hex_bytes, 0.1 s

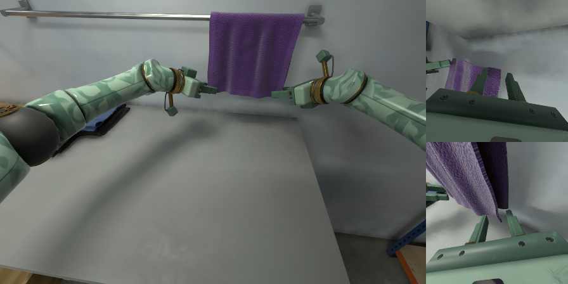R 215 288 587, -50 41 76, 83 -1 55, 40. L -15 288 620, 69 41 59, -65 0 76, 40. Base. Head 8 40. Camera 1252, 0 64 77, 100 0 0

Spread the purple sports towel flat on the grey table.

80E7EE830800800800A317F97E682A800800800A32800800800800800
